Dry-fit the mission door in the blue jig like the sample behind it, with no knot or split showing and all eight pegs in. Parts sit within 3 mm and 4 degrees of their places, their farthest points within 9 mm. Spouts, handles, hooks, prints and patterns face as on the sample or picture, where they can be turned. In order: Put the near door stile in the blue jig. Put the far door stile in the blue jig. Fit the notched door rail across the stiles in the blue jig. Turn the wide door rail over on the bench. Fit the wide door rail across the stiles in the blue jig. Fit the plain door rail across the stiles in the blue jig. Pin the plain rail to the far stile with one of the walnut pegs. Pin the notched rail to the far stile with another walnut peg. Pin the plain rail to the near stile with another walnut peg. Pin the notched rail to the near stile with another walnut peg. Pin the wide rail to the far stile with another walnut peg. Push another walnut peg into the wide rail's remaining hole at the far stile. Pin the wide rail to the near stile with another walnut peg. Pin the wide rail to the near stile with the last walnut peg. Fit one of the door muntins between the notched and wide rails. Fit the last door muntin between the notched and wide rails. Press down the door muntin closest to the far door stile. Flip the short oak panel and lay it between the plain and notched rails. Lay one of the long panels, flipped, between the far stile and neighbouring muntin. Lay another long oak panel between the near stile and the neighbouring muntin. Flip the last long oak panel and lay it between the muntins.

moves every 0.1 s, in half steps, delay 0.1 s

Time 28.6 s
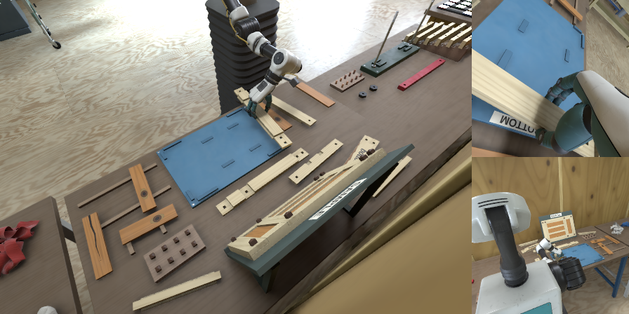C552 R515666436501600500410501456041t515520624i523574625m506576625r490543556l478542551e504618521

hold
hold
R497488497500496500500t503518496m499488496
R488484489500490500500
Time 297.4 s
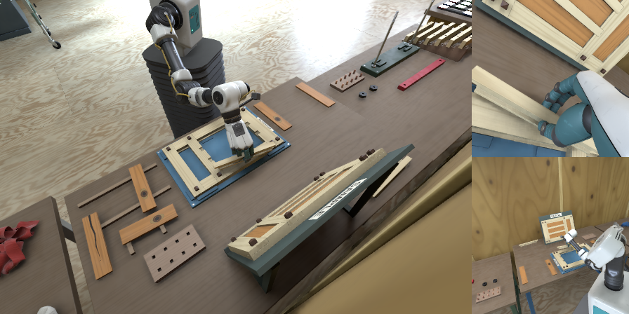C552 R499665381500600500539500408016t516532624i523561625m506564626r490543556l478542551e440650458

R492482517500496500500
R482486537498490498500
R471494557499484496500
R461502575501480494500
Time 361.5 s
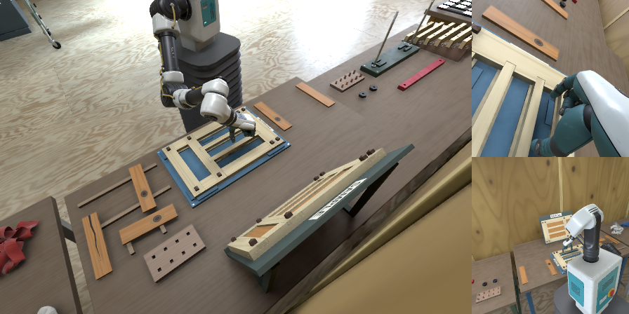C552 R496667403500600500592500538047t515504624i515590626m506544574r490540566l478539560e426645447

R413498401498560500500t501514499i501487499m500500498r500500498l501500498
R413498403498560500500t500499500i500501500m500501500r500500501l501500500
R414498406498558500500i500502500
R415496404500558500500m500500502
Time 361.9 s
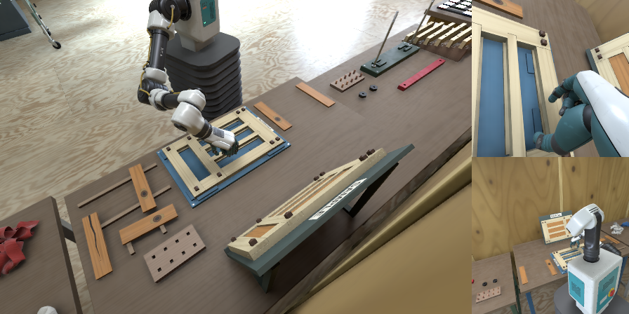C552 R479667383500600500600500499031t516515624i516580626m506544573r490540565l479539558e408637442

R417496404498558500500
R414496406498558500500
R412496405498560502500
R410496405500560502500
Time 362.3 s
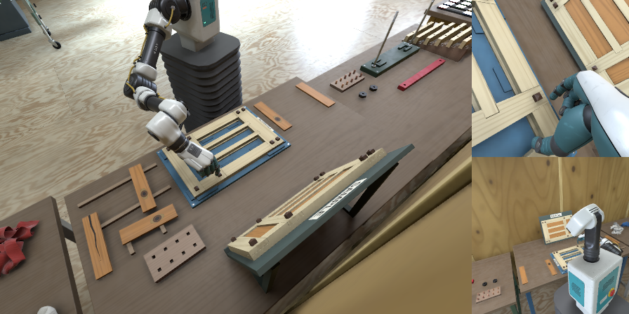C552 R460667361500600500590500456043t515507624i515587626m506544575r490540566l479539559e399628440

R412498405500560502500
R415498410498558500500
R424498418498554502500
R438504435498542502500
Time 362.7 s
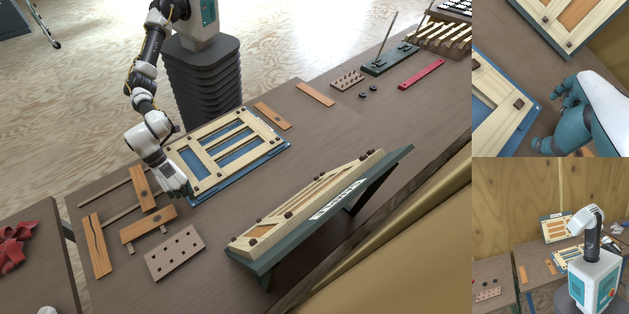C552 R442667342501600500565500424043t515507624i515587626m506544575r490540566l479539559e406626436

R458510456500530502500
R480522481500516502500
R495524497
R503518507
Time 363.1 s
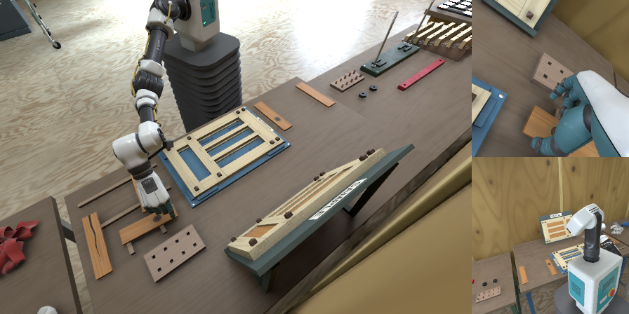C552 R435669333500600500550500413043t515507624i515587626m506544575r490540566l479539559e412624434

hold
hold
hold
hold
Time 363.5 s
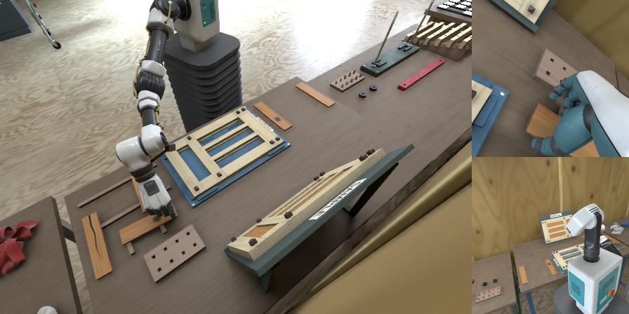C552 R435672334500600500550500413043t515507624i515587626m506544575r490540566l479539559e413625434

hold
R499494506
hold
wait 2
R499506506
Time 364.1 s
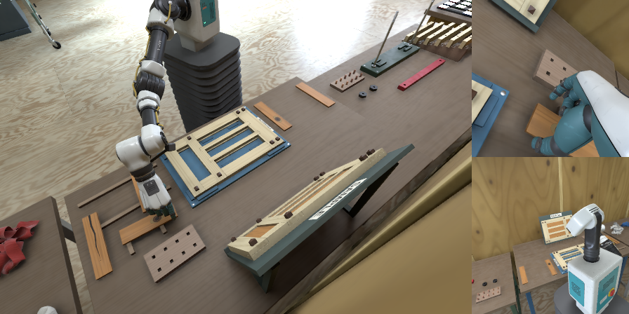C552 R435672334500600500550500413043t515507624i515587626m506544575r490540566l479539559e413625434

R499516506
R499524506
R499522506
R499520506
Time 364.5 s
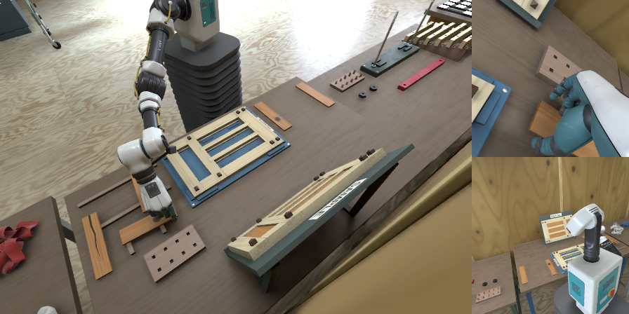C552 R434676334500600500550500413043t515507624i515587626m506544575r490540566l479539559e414625434

R501516506
hold
hold
hold
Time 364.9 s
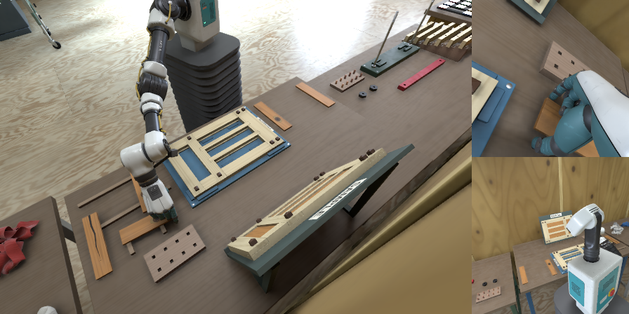C552 R435679334500600500550500413043t515507624i515587626m506544575r490540566l479539559e415626434

hold
R499496506
Rt500506500i500497500
hold
Ri500497500
Rt500504500i500496500
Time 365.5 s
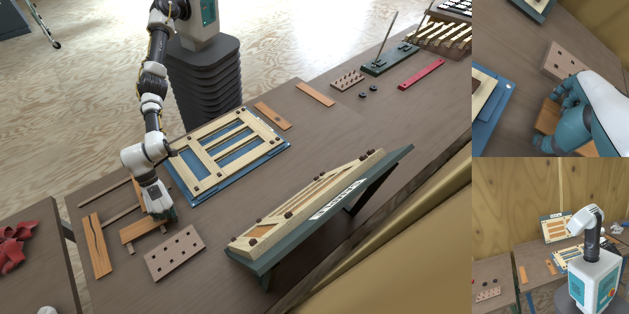C552 R435679334500600500550500413037t515512624i515584626m506544575r490540566l479539559e415626434

Rt500503500
Rt500503500i500496500
Rt500503500i500495500
Rt500499500i500499500
Rt500503499i500497499m500500499r500500499
Rt500506499i500496499m500500497r500500497l500500498
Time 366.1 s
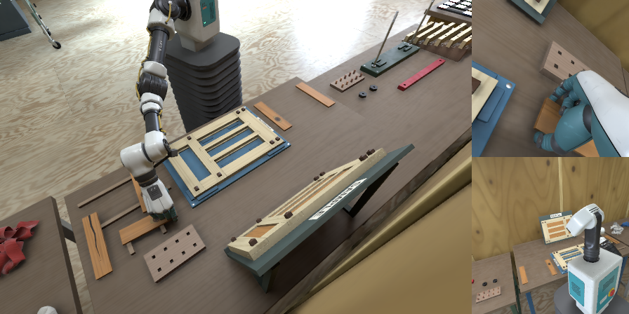C552 R435679334499600500550500413033t515514624i515580626m506544574r490540566l479539559e415626434

R499486504i500494499
R501472504t500506500m500500497r500500497l500500497
R503448507497500503500m500500497r500500497
R510428512494500509500m500500497r500500497l500500498
R515408516491500514500i501494500m500500497l500501498
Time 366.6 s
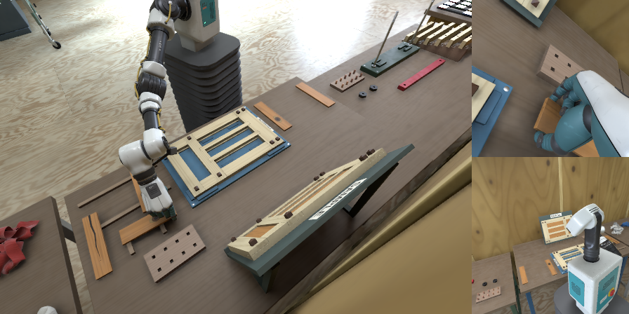C552 R435675334499600500550500413031t515515624i515579625m506544571r490540562l479539556e413626434

R519394516490500516500
R519388514490500518500m500500498r500501499l500501498
R519386514489500520500
R517398514490500518500
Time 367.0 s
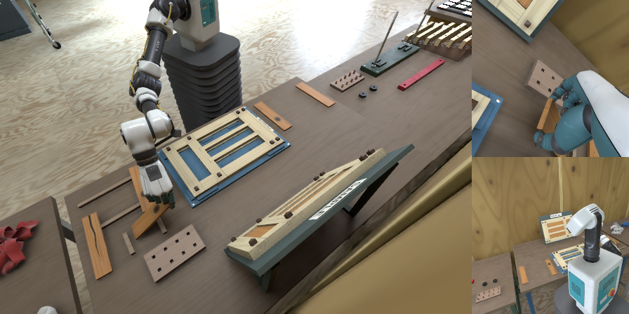C552 R438656336488599493550500413031t515515624i515579625m506544568r490540560l478540554e409625435

R514418511493500513500r500501499
R505440507497500503500
R498454502503500497500
R494466501506500491500
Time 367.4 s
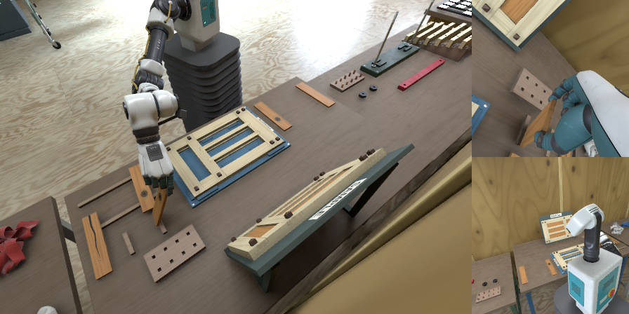C552 R440640337480597488550500413031t515515624i515579625m506544567r490541559l478541553e412623433

R494474501507500487500
R494484501510500484500
R492490498513500476500
R490494498515500470500
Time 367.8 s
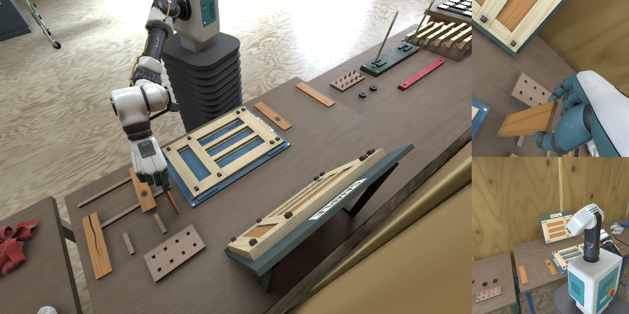C552 R439635337487599493549500413031t515515624i515579625m506544567r490541559l478541553e412618431

R488494497517500469500
R488494499517500467500
R490496500517500467500
R490496500514500472500
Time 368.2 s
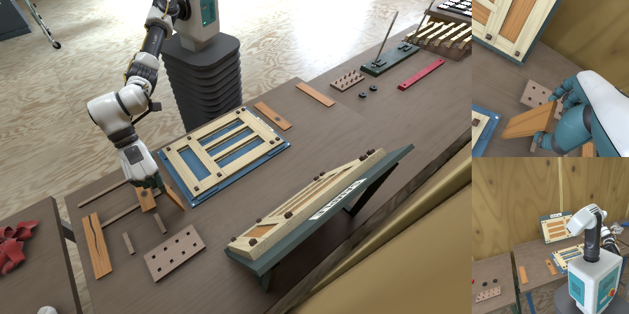C552 R438635336511599506550500413031t515515624i515579625m506544567r490541559l478541553e411611429

R496496501510500482500
R499496504506500489500
hold
hold
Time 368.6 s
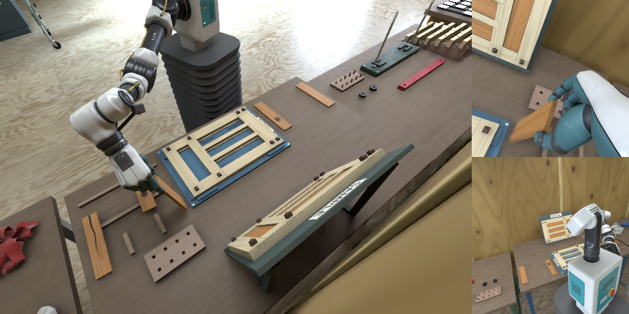C552 R437635335522597513550500413031t515515624i515579625m506544567r490541559l478541553e413607428

Rt501506499
hold
hold
hold
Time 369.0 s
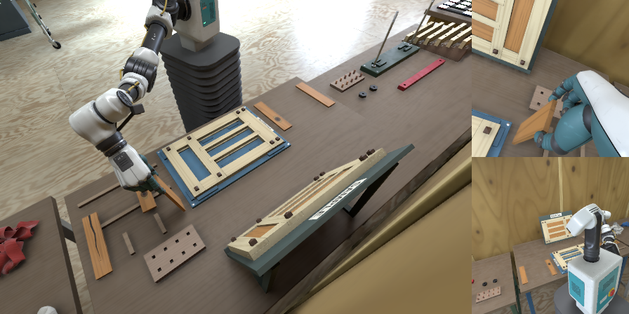C552 R437635335523596513550500413031t515516624i515579625m506544567r490541559l478541553e413607428

R501480506
R508464508500502500500
R532448513500510500500
R560446523500516500500
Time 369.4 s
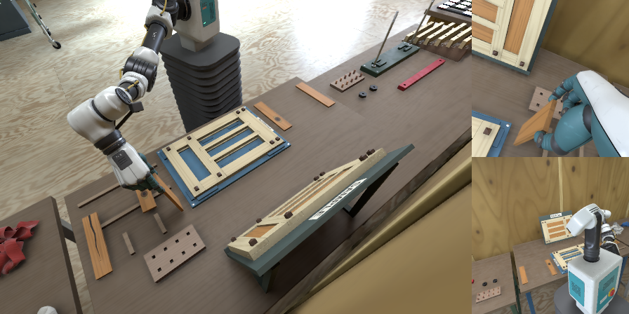C552 R438632335523596513549500413031t515516624i515579625m506544567r490541559l478541553e413606427

R591440532498524500500
R610438538500532500500
R624438541500536500500
R626444542500538500500
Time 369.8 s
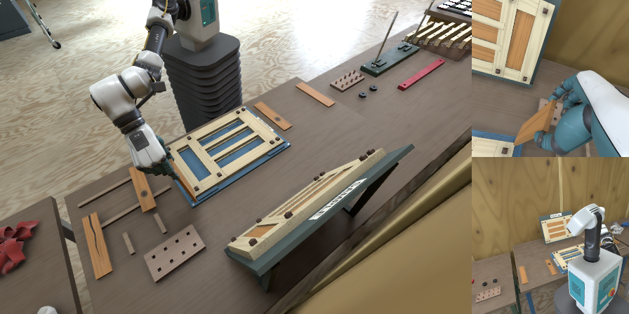C552 R454622340524597509535500406031t515516624i515579625m506544567r490541559l478541553e418612428

R630456543500538500500
R631470545500538500500
R631486545500538500500
R631500545500540500500
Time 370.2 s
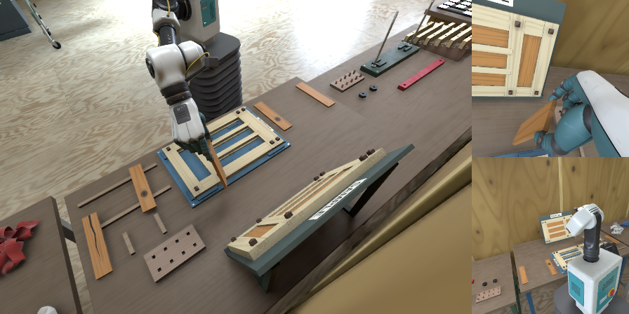C552 R479613348526597502510500400031t515516624i515579625m506544567r490541559l478541553e442616431

R629518545500540502500
R626530542500538502500
R616538540500534502500
R599538534500530500500
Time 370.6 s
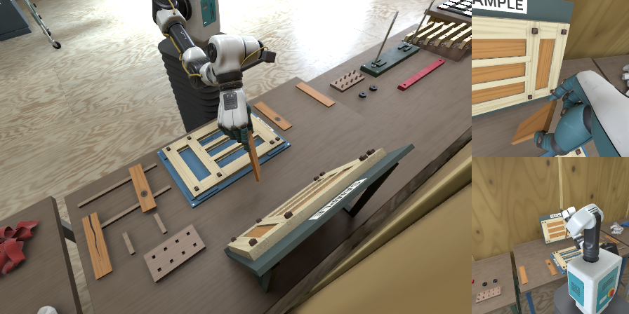C552 R508618357525597495480500402031t515516624i515579625m506544567r490541559l478541553e471615444

R572532526498522500500
R545520518498514500500
R520508511
R507500506500504500500
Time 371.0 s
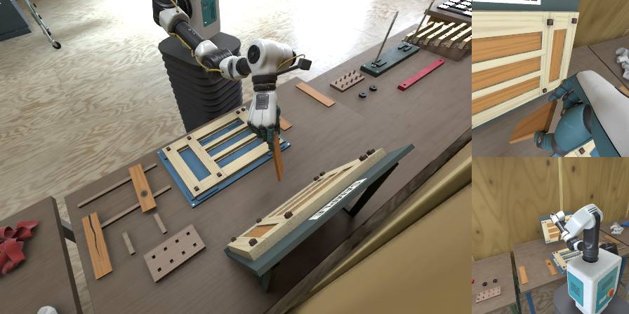C552 R522624361524597491467500406031t515516624i515579625m506544567r490541559l478541553e478614449

hold
R499494504500500500500
R499496504
B501502497
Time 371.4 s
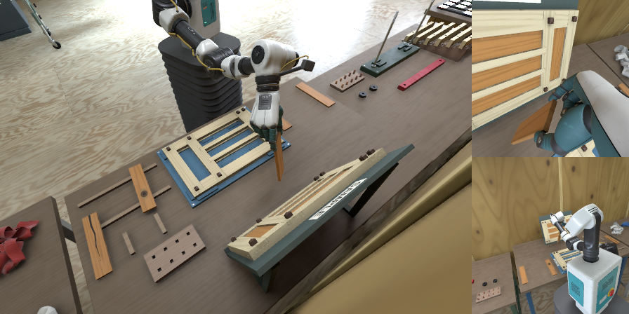C552 R522624361524597491466500406031t515516624i515579625m506544567r490541559l478541553e479613449

B502507487
B505514472
B508522457
B510529444
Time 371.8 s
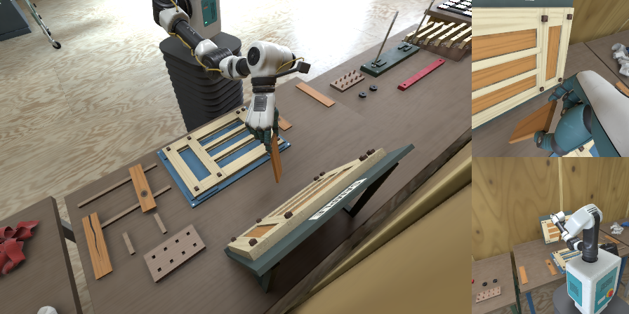C552 R517624360524597490463500407031t515516624i515579625m506544567r490541559l478541553e477613450

B512534435
B514536429
B515538425
B515539423
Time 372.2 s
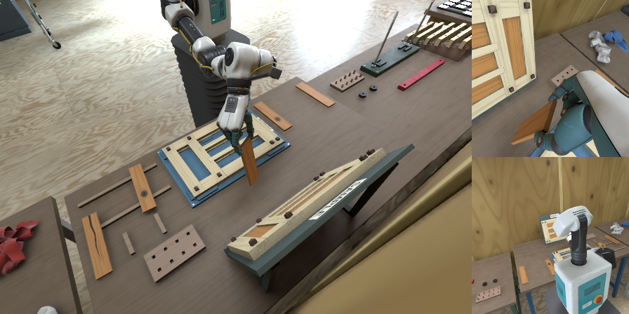C552 R496624358522597486447500415031t515516624i515579625m506544567r490541559l478541553e472613453

B514537427
B513534431
B512530440
B509524452
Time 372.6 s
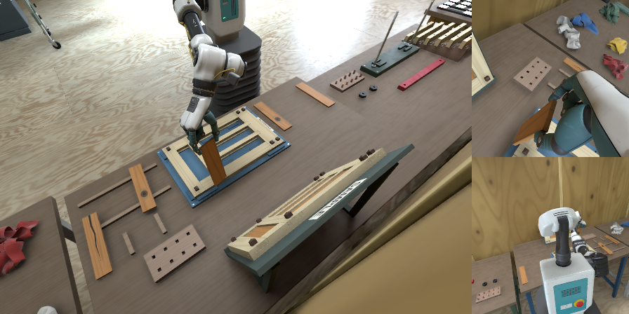C552 R469624360518597482430500429031t515516624i515579625m506544567r490541559l478541553e466613458

B506518465
B503510480
hold
hold
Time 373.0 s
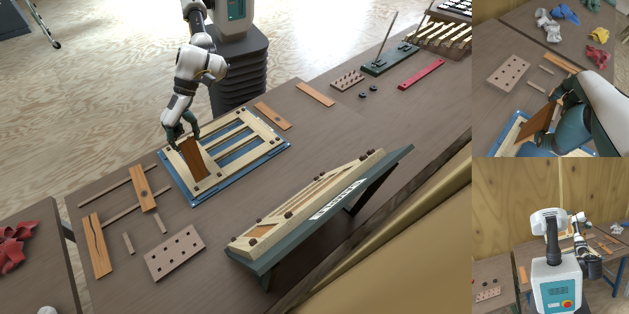C552 R456624363516597480423500437031t515516624i515579625m506544567r490541559l478541553e463614461

hold
hold
hold
hold
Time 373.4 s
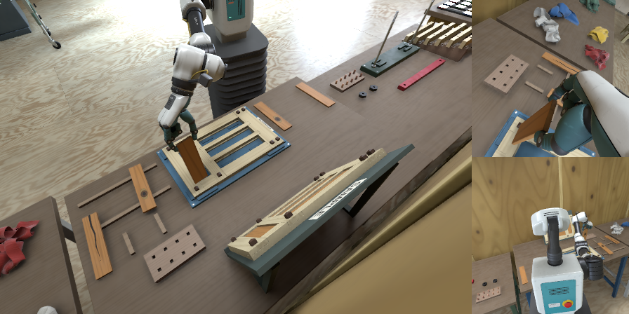C552 R455624362516597480423500437031t515516624i515579625m506544567r490541559l478541553e463614461

hold
hold
hold
R510500500500502500500
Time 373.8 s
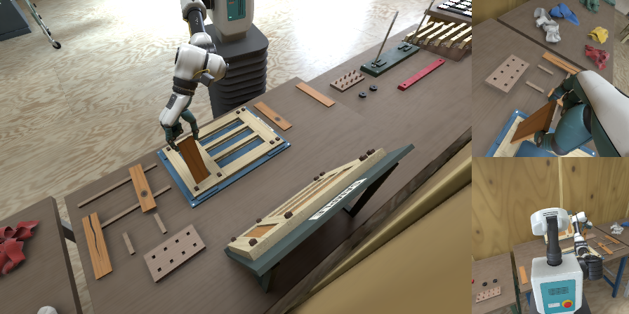C552 R456624363516597480423500437031t515516624i515579625m506544567r490541559l478541553e464613461

R523504497500504500500
R538510494500506500500
R545514491500508500500
R539512492500508500500
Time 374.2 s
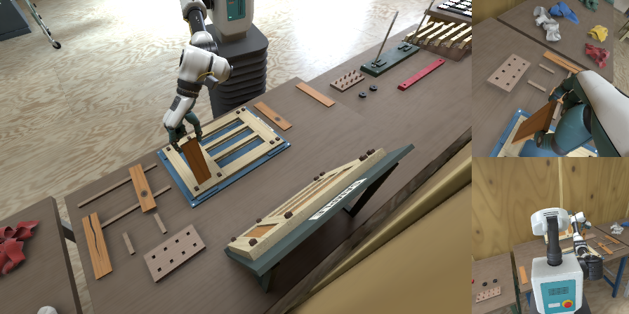C552 R459626361516597480421500439031t515516624i515579625m506544567r490541559l478541553e466612461

R528508494498506500500
R512502501
R505498503
hold
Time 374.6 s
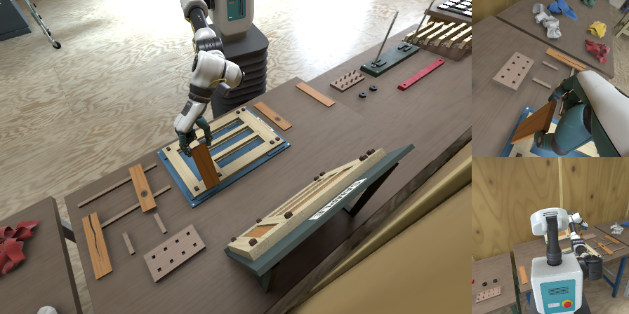C552 R465628360515597479419500442031t515516624i515579625m506544567r490541559l478541553e470609461

hold
R493502513
R482508525
R477514532
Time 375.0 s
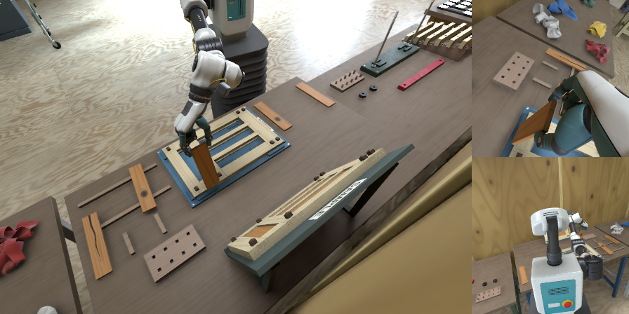C552 R464629361515597479419500442031t515516624i515579625m506544567r490541559l478541553e469613462

R477514532
R471512541
R464512552502500500500
R456518568
